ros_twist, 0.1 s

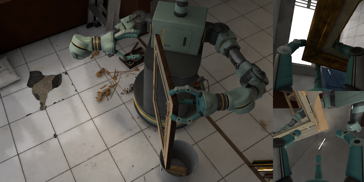R 382 -146 1011, -34 94 -2, -70 -24 67, 106, tips 0 -61 147, 52 30 146, -53 31 146. L 674 61 1028, 34 -94 1, -62 -24 -75, 75, tips 0 51 146, 43 -17 146, -33 -22 146. Camera 1131 64 1713, -57 -16 -81, -26 97 -1

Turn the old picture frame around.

right_twist: {linear: {x: -0.017, y: 0.047, z: -0.046}, angular: {x: 0.07, y: -0.11, z: 0.00}}
right_gripper: {position: 0.106}
right_thumb: {thumb_x: 0.000, thumb_y: 0.000, thumb_z: 0.000}
right_index: {index_x: 0.000, index_y: 0.000, index_z: 0.000}
right_middle: {middle_x: 0.000, middle_y: 0.000, middle_z: 0.000}
left_twist: {linear: {x: 0.000, y: 0.000, z: 0.000}, angular: {x: 0.00, y: 0.00, z: 0.00}}
left_gripper: {position: 0.061}
left_thumb: {thumb_x: 0.000, thumb_y: 0.000, thumb_z: 0.000}
left_index: {index_x: 0.000, index_y: 0.000, index_z: 0.000}
left_middle: {middle_x: 0.000, middle_y: 0.000, middle_z: 0.000}
